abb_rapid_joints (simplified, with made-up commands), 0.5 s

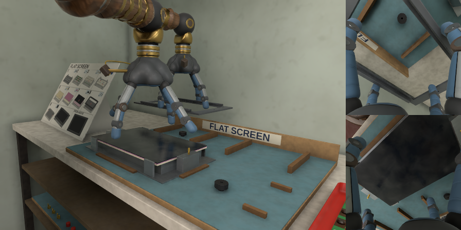R joints -12 8 -22 86 3 -93 23, 527 26 877, 0 0 -100, 98 19 0, 195, tips 0 -108 179, 144 0 160, 1 108 179, -143 0 160. L joints -2 38 -9 45 5 -82 13, 791 170 907, 0 0 -100, -100 -8 0, 195, tips 0 108 179, 116 0 177, 0 -107 179, -116 0 177. Torso joints 638. Camera 145 -500 1026, 66 73 -18, 75 -67 2
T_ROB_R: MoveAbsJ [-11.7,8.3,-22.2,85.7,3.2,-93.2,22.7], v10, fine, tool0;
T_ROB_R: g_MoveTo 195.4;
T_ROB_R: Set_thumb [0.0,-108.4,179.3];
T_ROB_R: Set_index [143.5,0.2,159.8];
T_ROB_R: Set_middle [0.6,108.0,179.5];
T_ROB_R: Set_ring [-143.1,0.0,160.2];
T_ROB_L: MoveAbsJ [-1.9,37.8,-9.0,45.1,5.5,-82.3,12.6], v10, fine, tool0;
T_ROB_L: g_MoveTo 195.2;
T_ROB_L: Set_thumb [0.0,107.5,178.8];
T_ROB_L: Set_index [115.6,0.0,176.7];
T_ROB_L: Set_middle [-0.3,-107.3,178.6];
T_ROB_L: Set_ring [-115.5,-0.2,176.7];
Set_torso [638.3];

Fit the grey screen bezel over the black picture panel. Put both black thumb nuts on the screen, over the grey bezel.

T_ROB_R: MoveAbsJ [-4.0,2.3,-18.2,92.5,0.6,-94.3,-0.7], v200, fine, tool0;
T_ROB_R: Set_thumb [0.0,-108.3,179.3];
T_ROB_R: Set_index [146.5,0.2,156.9];
T_ROB_R: Set_middle [-0.4,108.0,178.5];
T_ROB_R: Set_ring [-145.5,0.0,157.7];
T_ROB_L: MoveAbsJ [-2.1,34.9,-9.1,50.2,5.2,-84.5,13.5], v50, fine, tool0;
T_ROB_L: g_MoveTo 180.2;
T_ROB_L: Set_thumb [0.0,76.4,183.8];
T_ROB_L: Set_index [116.2,0.0,176.6];
T_ROB_L: Set_middle [0.2,-59.0,184.0];
T_ROB_L: Set_ring [-116.3,-0.2,176.6];
